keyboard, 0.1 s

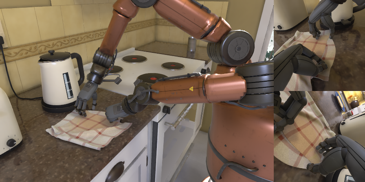R -192 418 688, -8 99 10, -54 4 -84, 40, tips 12 13 104, 18 65 105, 3 66 105, -11 66 102. L -88 429 657, -9 81 57, 98 -3 20, 0, tips 15 -35 103, 14 -44 104, 5 -37 55, -8 -35 49. Camera 1353, 0 43 90, 100 0 0

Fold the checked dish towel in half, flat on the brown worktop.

R> f1 x4 thumb 0 4 0 index 0 -2 0 middle 0 -1 0 ring 0 -2 0
